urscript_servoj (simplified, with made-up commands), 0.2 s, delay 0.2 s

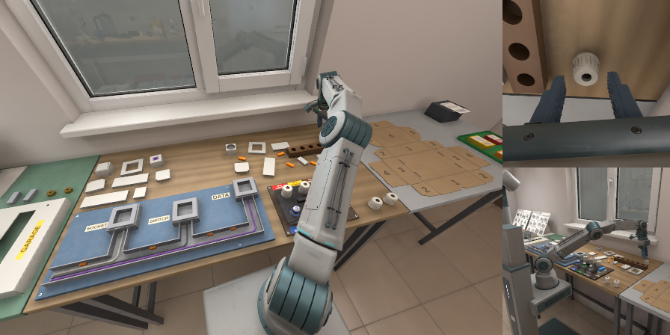R joints 46 54 30 45 -36 78 60, 617 -441 69, 2 -24 -97, 99 10 0, 45. Torso joints 355. Base. Camera 1 124 550, 68 -22 -70, -31 -95 0
servoj([0.8039, 0.9475, 0.5186, 0.7846, -0.6279, 1.3660, 1.0513])
rq_move(151)
set_torso([0.355])
set_base([0.000, 0.000, 0.0000])

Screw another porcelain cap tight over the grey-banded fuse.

servoj([0.8069, 0.9533, 0.5148, 0.7935, -0.6281, 1.3483, 1.0533])
